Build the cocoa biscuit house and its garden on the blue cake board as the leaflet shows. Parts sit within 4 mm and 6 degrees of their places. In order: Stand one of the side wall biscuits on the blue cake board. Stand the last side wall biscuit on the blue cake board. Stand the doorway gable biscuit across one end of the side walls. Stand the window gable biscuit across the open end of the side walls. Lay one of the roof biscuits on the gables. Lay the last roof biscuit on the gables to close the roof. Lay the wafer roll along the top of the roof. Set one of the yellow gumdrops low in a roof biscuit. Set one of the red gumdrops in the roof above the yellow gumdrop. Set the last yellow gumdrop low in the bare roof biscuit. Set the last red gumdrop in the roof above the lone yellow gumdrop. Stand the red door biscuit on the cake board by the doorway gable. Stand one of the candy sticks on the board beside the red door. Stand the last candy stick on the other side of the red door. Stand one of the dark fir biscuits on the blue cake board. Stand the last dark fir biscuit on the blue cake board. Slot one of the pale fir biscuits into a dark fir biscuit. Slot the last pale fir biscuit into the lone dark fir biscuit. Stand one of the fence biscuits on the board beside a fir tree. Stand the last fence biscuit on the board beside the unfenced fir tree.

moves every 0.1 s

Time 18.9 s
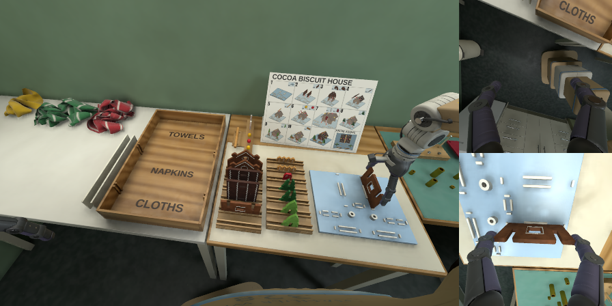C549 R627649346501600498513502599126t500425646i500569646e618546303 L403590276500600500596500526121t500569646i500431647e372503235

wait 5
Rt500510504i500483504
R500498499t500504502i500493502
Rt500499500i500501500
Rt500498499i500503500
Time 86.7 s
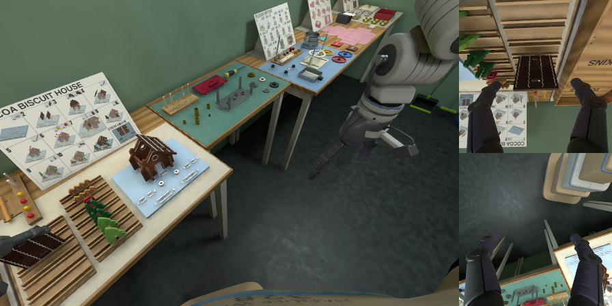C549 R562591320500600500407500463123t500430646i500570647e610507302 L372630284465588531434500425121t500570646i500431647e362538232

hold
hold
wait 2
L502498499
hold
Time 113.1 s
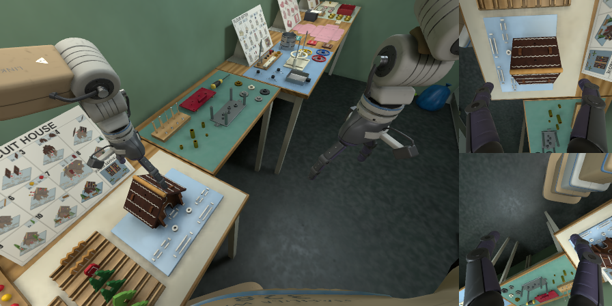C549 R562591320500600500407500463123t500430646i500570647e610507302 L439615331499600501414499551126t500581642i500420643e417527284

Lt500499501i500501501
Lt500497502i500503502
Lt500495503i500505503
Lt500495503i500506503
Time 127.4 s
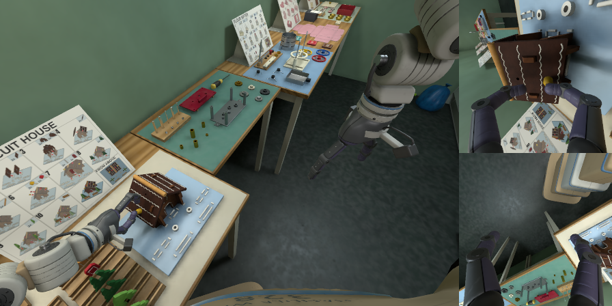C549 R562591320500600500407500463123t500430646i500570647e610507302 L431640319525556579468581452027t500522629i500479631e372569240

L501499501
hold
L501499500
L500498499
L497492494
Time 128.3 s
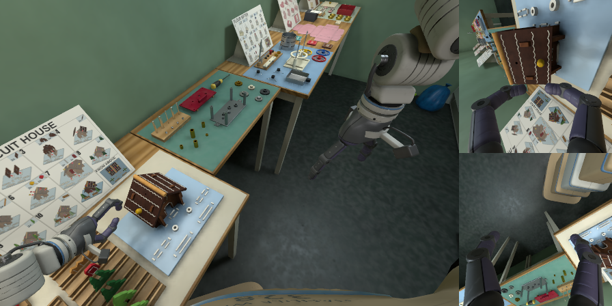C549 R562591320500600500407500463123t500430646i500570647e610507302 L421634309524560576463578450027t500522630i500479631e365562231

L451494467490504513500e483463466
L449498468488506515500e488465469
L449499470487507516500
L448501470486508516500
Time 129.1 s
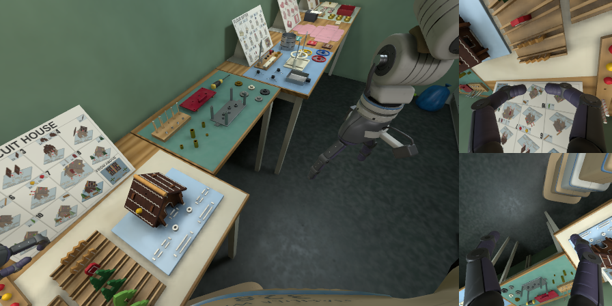C549 R562591321500600500407500463123t500430646i500570647e610507302 L377637284505589545426534441027t500523630i500478631e360544208

L448511475484509513500
L448514475483510513500
L450517477484509511500
L454522480487507509500
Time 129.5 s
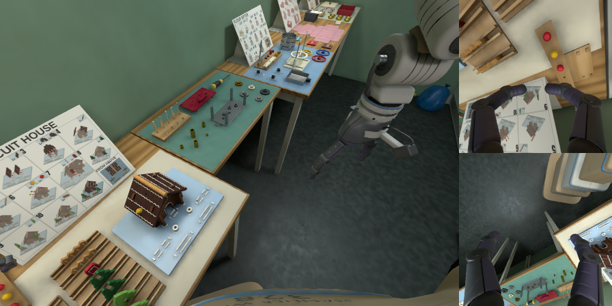C549 R562591321500600500407500463123t500430646i500570647e610507302 L356644274495597524415509448027t500523630i500478631e360544211

L460525483491505507500e500505521
L473524489495503504500
L486519495
L495511497499500501500
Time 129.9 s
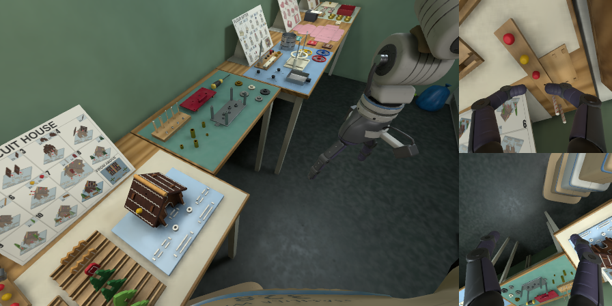C549 R562590320500600500407500463123t500430646i500570647e611507302 L346654269492598518413502451027t500523630i500478631e360546218

hold
L501499500500500501500
hold
hold
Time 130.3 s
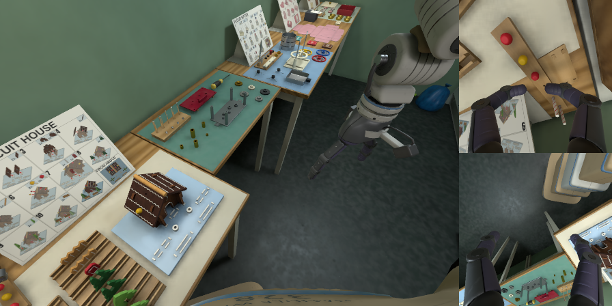C549 R562590320500600500407500463123t500430646i500570647e610507302 L345655270491598518413501451027t500523630i500478631e360547219

L501505500500500501500
L501512501
L501515501500500501500
L501514501
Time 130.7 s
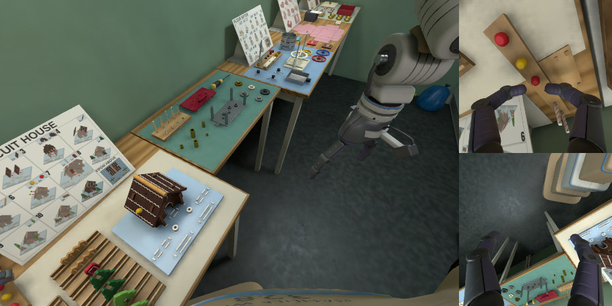C549 R562590320500600500407500463123t500430646i500570647e610507302 L345659270491598517413500451027t500523630i500478631e361549222

L500512500
L500509500
L501505500
hold
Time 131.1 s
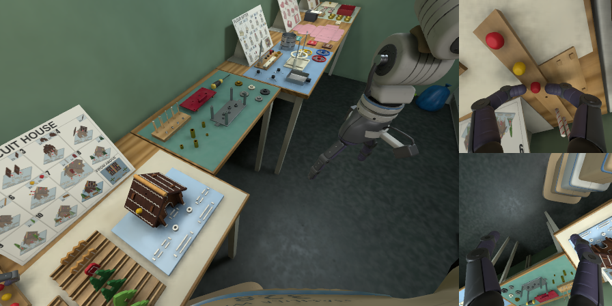C549 R562590320500600500407500463123t500430646i500570647e610507302 L345664270490598517413500451027t500523630i500478631e362552224

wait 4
L502497499
hold
hold
hold
Lt500495500i500505500
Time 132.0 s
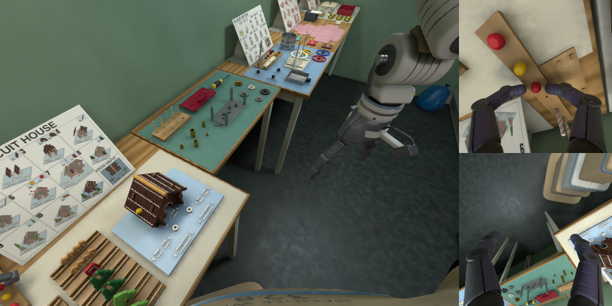C549 R562590320500600500407500463123t500430646i500570647e610507302 L345664270490598518413500451027t500523630i500478631e362551224

hold
Lt500495500i500505500
Li500505500
Lt500497500i500505500
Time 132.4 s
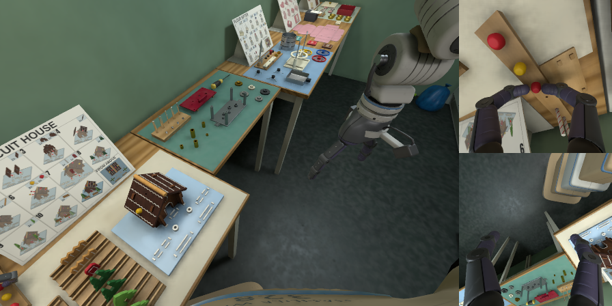C549 R562590320500600500407500463123t500430646i500570647e610507302 L345664270490598518413500451016t500517631i500484631e362551224

Li500505500
Lt500501499i500501499
Lt500499498i500503498
Lt500497497i500506496
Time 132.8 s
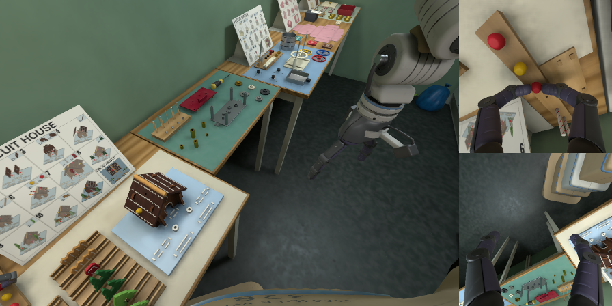C549 R562590320500600500407500463123t500430646i500570647e610507302 L345664270490598518413500451014t500517630i500486631e362551224

Li500505497
Lt500496499i500505498
hold
L501494500
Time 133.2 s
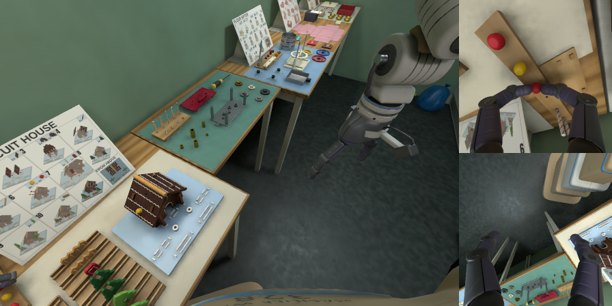C549 R562590320500600500407500463123t500430646i500570647e610507302 L345664270490598518413500451012t500516629i500487630e362551224

L502484500i500506498
L508474503500501500500
L518469510501503499500
L529468516504507498500
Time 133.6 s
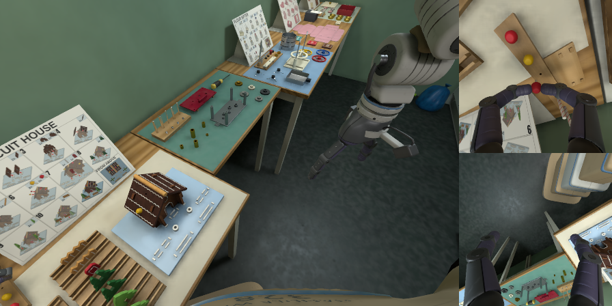C549 R562590320500600500407500463123t500430646i500570647e611507302 L349655273491598519412501452011t500516630i500488630e361547220

L539468521507511497500
L543470523509515496500
L545473525511518495500
L547477525513520495500
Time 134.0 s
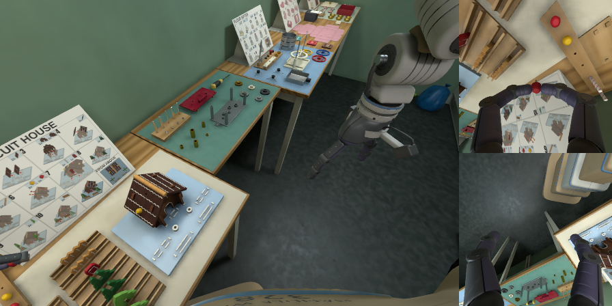C549 R562590320500600500407500463123t500430646i500570647e610507302 L366643283501595532405510472011t500516630i500488630e360544216

L548479525514520496500e499496499
L548481525515519496500
L549482526516519497500
L549485525517519498500
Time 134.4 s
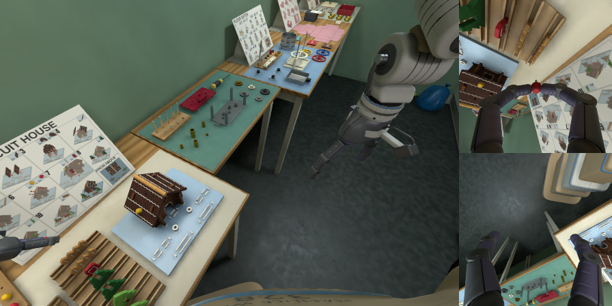C549 R562590320500600500407500463123t500430646i500570647e610507302 L386635295516586548401517503011t500516630i500488630e360543216

L551487526518518499500
L551489527518517499500
L551491527519517500500
L550494527519516501500e507516529
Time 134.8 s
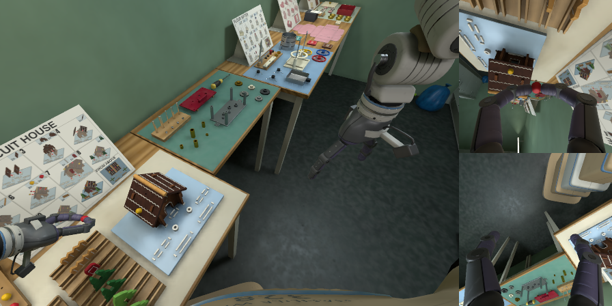C549 R562590320500600500407500463123t500430646i500570647e610507302 L408630307531572562406513532011t500516630i500488630e361548223

L550497528519514501500
L548501528517511501500
L544505525512507501500
L536507522508504500500
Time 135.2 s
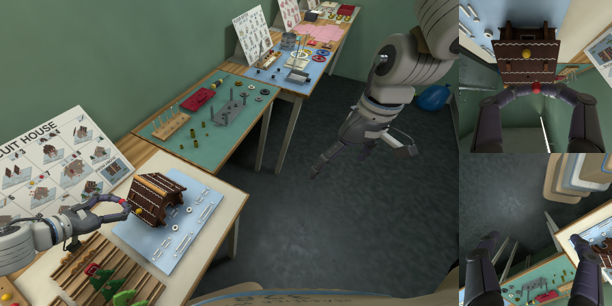C549 R562591320500600500407500463123t500430646i500570647e610507302 L426630318540558570412503548011t500516630i500488630e366557237

L525509517504502500500
L513508510
L505503504501500500500
L501500500
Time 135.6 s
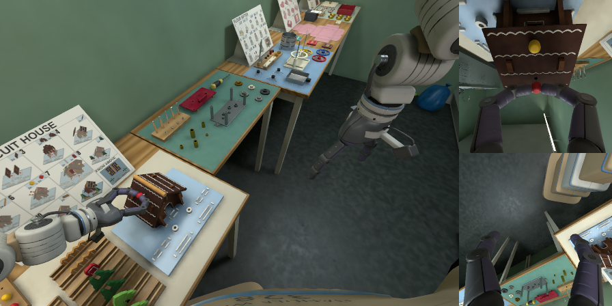C549 R562591320500600500407500463123t500430646i500570647e610507302 L435633324542555572414500551011t500516630i500488630e370562243

hold
hold
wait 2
L500500498
hold
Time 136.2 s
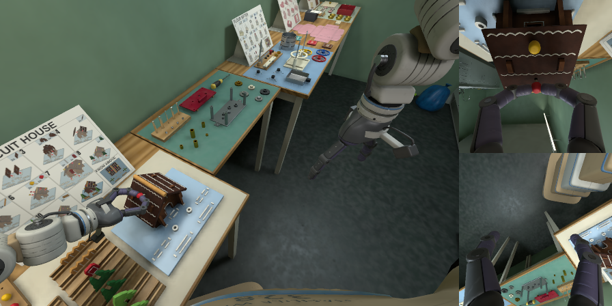C549 R562591320500600500407500463123t500430646i500570647e610507302 L435634324543555572414500551011t500516630i500488630e370562243

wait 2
L500499500
L500500501500502499500
L501500501501503498500
L502500500
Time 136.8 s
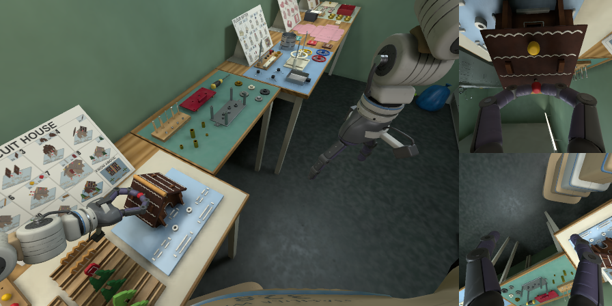C549 R562591320500600500407500463123t500430646i500570647e610507302 L435634325545554572415501553011t500516630i500488630e370563244

L502501500
L501500501
L501500501
L501501501
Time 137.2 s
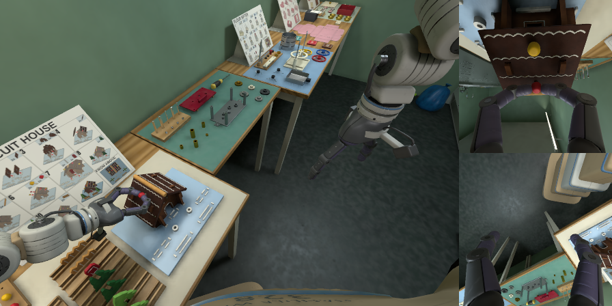C549 R562591320500600500407500463123t500430646i500570647e610507302 L436635325545553571415501553011t500516630i500488630e371563244

L501502501
L502502502e503500506
L502502502e504500507
L502502502
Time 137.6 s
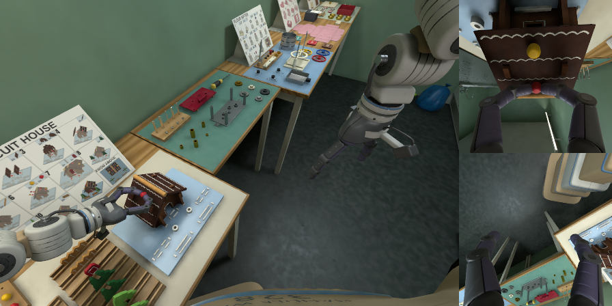C549 R562591320500600500407500463123t500430646i500570647e610507302 L437636327545553572415501553011t500516630i500488630e372564246

L501502501
L500499499
L500498498
hold
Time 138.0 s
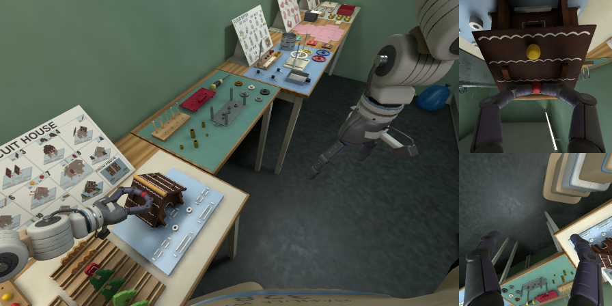C549 R562591320500600500407500463123t500430646i500570647e610507302 L437637327545553572415501553011t500516630i500488630e372564246

hold
hold
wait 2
Lt500499500i500503499
Lt500501500i500499500
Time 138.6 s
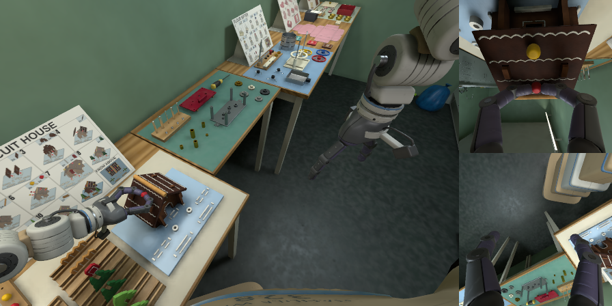C549 R562591320500600500407500463123t500430646i500570647e610507302 L437636327545553572415501553012t500516630i500487631e372564246

Lt500503500i500497500
L500499499t500505500i500496500
Lt500508501i500492500
hold
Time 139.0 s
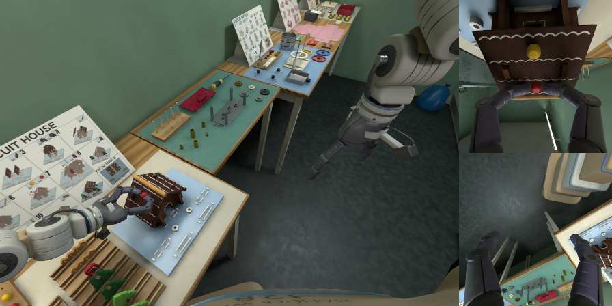C549 R562591320500600500407500463123t500430646i500570647e610507302 L437636327545553572415501553024t500522630i500481631e372564246

Lt500505501
Lt500503500
hold
hold
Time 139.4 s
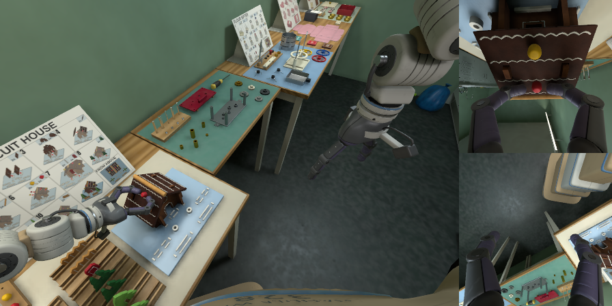C549 R562591320500600500407500463123t500430646i500570647e610507302 L437637327545553572415501553030t500525630i500478631e372564246

L499496496
L498491491t500500501
L501491488t500497500
L507495487
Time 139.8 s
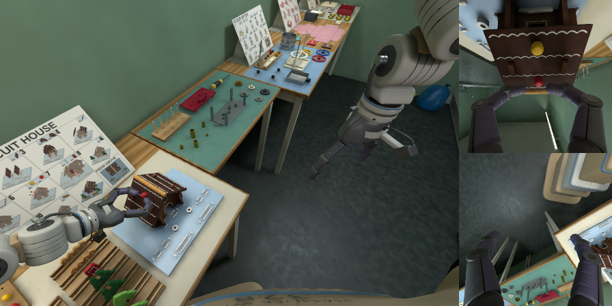C549 R562591320500600500407500463123t500430646i500570647e610507302 L437634324545553572415501553029t500524630i500478631e371563244

L509499490
L509500495t500499500
L507500500
L505500502
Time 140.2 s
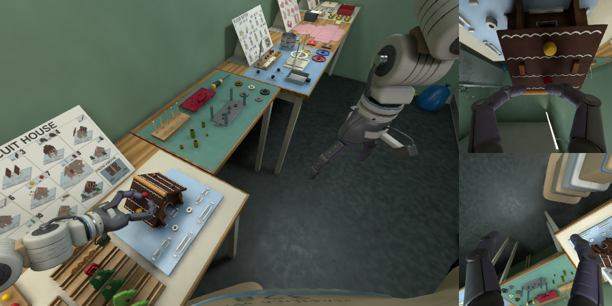C549 R562591320500600500407500463123t500430646i500570647e610507302 L440635322545553572415501553027t500522630i500478631e371564244

hold
hold
hold
L497492493
L490485485499499499500
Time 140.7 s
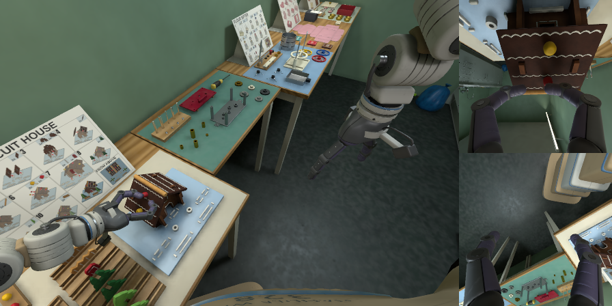C549 R562591320500600500407500463123t500430646i500570647e610507302 L440634322545553572415501553027t500522630i500478631e371564244

L477482477495496498500
L467484472491493497500
L460488470485487495500
L457492470479480494500e486471471
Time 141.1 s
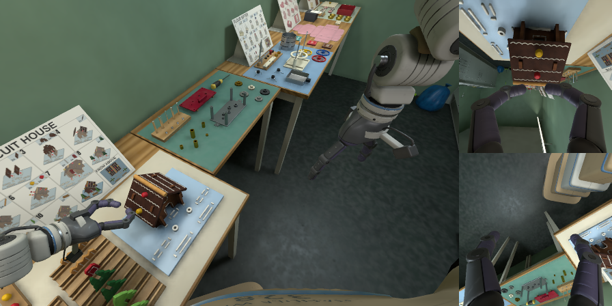C549 R562591320500600500407500463123t500430646i500570647e610507302 L429628312541558570411508545028t500522630i500478631e363555230

L459496472477476493500e491473479
L461500474477474493500e495479485
L462502475478472494500
L462503475479471496500
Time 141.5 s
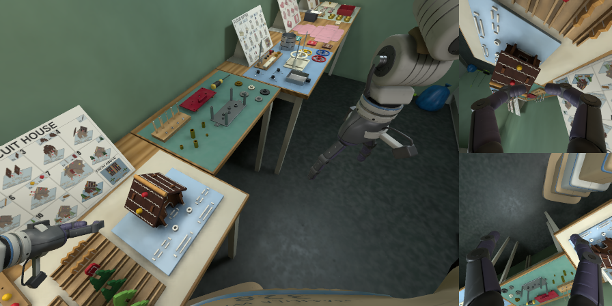C549 R562591320500600500407500463123t500430646i500570647e610507302 L410628300523578558404528501027t500522630i500478631e360546222

L462505475480470497500
L461506475481468498500
L462508476483467500500
L462509477485467501500
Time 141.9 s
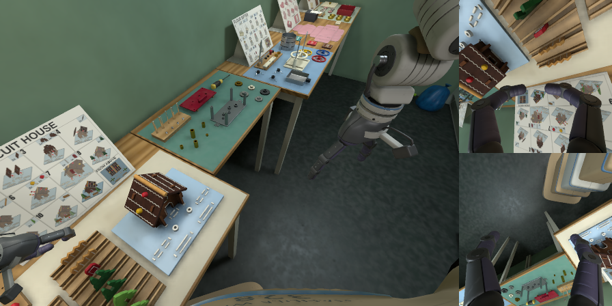C549 R562591320500600500407500463123t500430646i500570647e610507302 L394631289504591542416526452028t500522630i500478631e360543221

L463511477487466502500
L463513476488465504500
L463515476489465506500
L464516477491466507500e504502523
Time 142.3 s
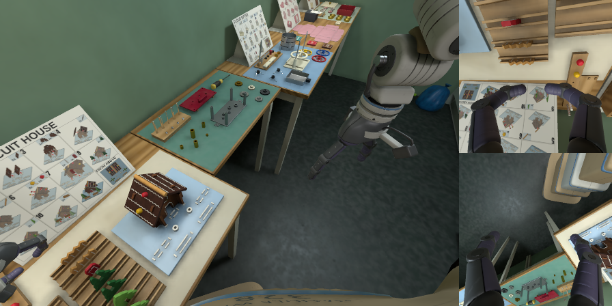C549 R562591320500600500407500463123t500430646i500570647e610507302 L379636280486596526444514418028t500522630i500478631e361543225

L464518476493466508500e506504523
L464521477494468509500
L465524477496474508500
L469525480498482506500
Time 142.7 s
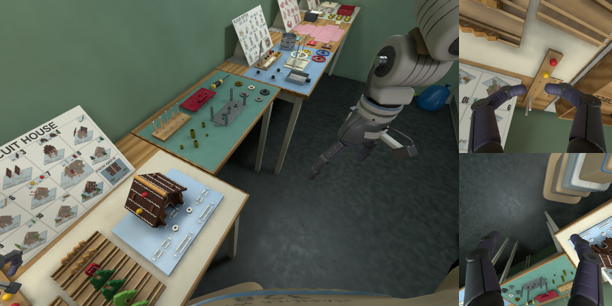C549 R562591320500600500407500463123t500430646i500570647e610507302 L364646270469595505486501401028t500522630i500478631e362546231

L478521485499490504500
L487516491
L495509496500499501500
hold
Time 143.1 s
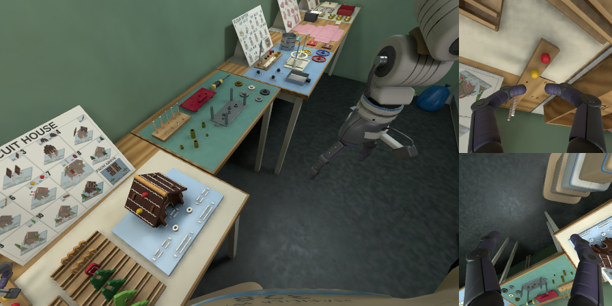C549 R562591320500600500407500463123t500430646i500570647e610507302 L355655265464593499499499400028t500522630i500478631e363550231

hold
hold
L500498499
hold
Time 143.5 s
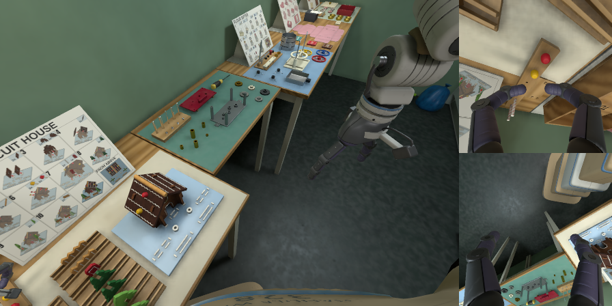C549 R562591320500600500407500463123t500430646i500570647e610507302 L355655264464593499499499400028t500522630i500478631e363550231

L500502499
L499510500
L498515500
L497516499
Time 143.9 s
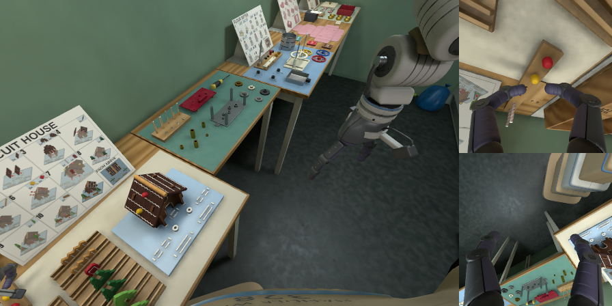C549 R562591320500600500407500463123t500430646i500570647e610507302 L354660265464593499500499400028t500522630i500478631e363552232

L497514499501501501500
L498510499
L499506499
L500502499
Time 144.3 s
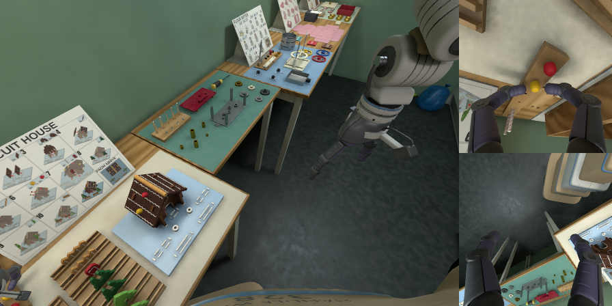C549 R562591320500600500407500463123t500430646i500570647e610507302 L353664265463593500499500400028t500522630i500478631e364555234

hold
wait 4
L502498500
hold
hold
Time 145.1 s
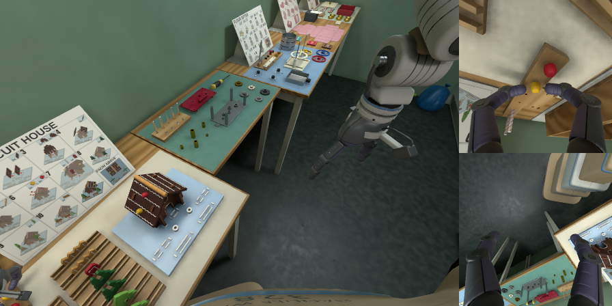C549 R562591320500600500407500463123t500430646i500570647e610507302 L353664265463593500499500400028t500522630i500478631e364555234

hold
Lt500495500i500505500
hold
Li500505500
Lt500497500i500505500
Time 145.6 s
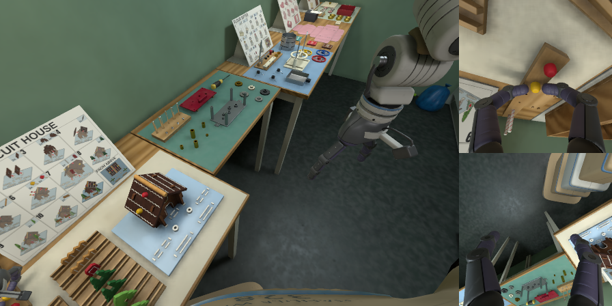C549 R562591320500600500407500463123t500430646i500570647e610507302 L353664265463593500499500400018t500518630i500483631e364555234

Li500505500
Lt500497500i500505500
Lt500499500i500501500
Lt500500499i500503498
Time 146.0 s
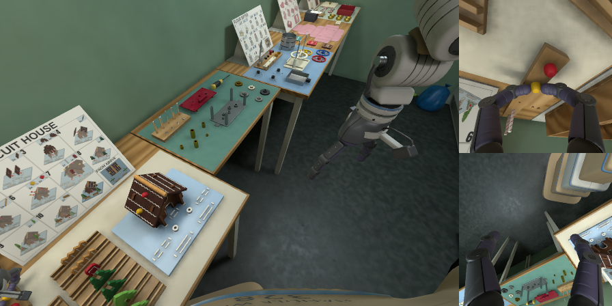C549 R562591320500600500407500463123t500430646i500570647e610507302 L353664265463593500499500400013t500516631i500486631e364555234

Lt500498497i500506496
hold
Lt500496498i500506498
hold
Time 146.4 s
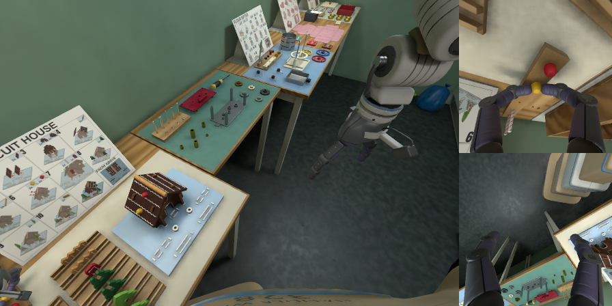C549 R562591320500600500407500463123t500430646i500570647e610507302 L353664265463593500499500400012t500516629i500488630e364555234

L501492499i500505498
L501481499e497488499
L500468499500499499500
L500455499499499498500
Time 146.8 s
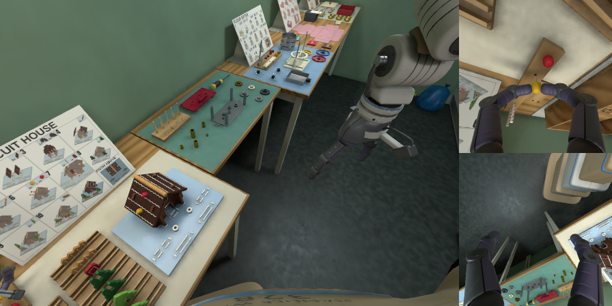C549 R562591320500600500407500463123t500430646i500570647e610507302 L353657265464593500499500400011t500516629i500488630e363550231

L500446499499500496500
L499440499500500494500
L499442499500500494500
L500445499499500495500
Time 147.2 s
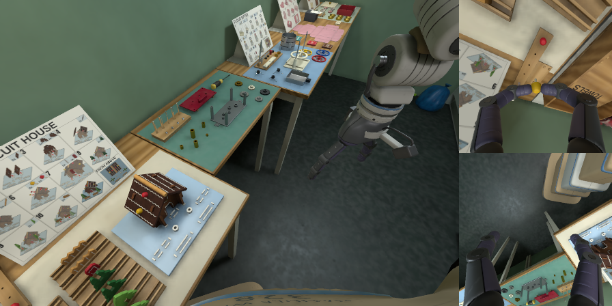C549 R562591320500600500407500463123t500430646i500570647e610507302 L353634265471596501499501400011t500516629i500488630e360540220

L500454499499499496500
Re498500501 L500467500499499498500e500485499
L500479500e501487504
L501489500
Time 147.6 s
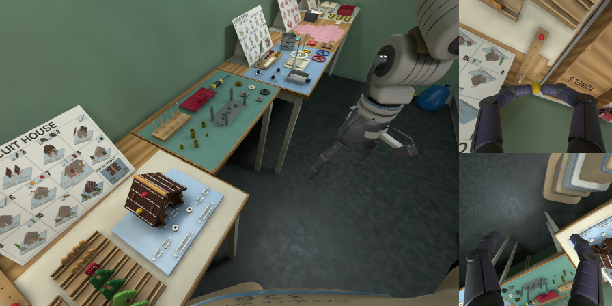C549 R562591320500600500407500463123t500430646i500570647e610507302 L353619265474597501499501400011t500516629i500488630e360535217

hold
hold
hold
B502498496
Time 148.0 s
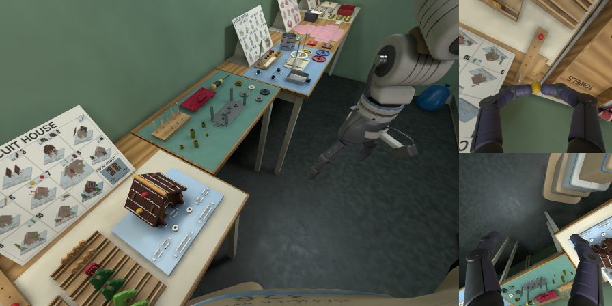C549 R562591320500600500407500463123t500430646i500570647e610507302 L353619265474597500499500400011t500516629i500488630e360534217

B507493485
B514487469
B521480453
L503498502 B527474441
